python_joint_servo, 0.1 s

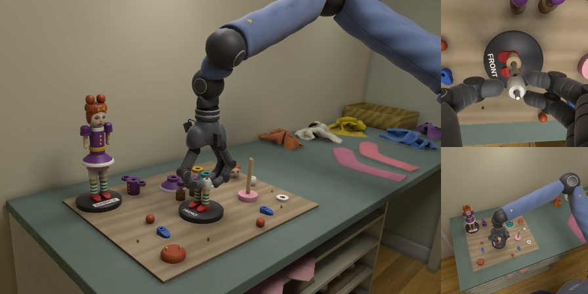R joints 121 10 -118 100 -66 27 -69, 729 62 91, -1 -3 -100, -40 -92 4, 26, tips 0 -25 159, 15 24 160, -15 24 160. Torso joints 513. Camera 290 885 488, 42 -86 -30, -89 -46 6
arm.servo_j([2.120, 0.176, -2.053, 1.745, -1.148, 0.475, -1.203])
arm.gripper.move(0.026)
arm.move_thumb(0.000, -0.025, 0.159)
arm.move_index(0.015, 0.024, 0.160)
arm.move_middle(-0.015, 0.024, 0.160)
torso.move(0.513)

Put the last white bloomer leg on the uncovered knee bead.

arm.servo_j([2.146, 0.184, -2.042, 1.740, -1.166, 0.504, -1.218])
arm.move_thumb(0.000, -0.026, 0.159)
arm.move_index(0.015, 0.023, 0.160)
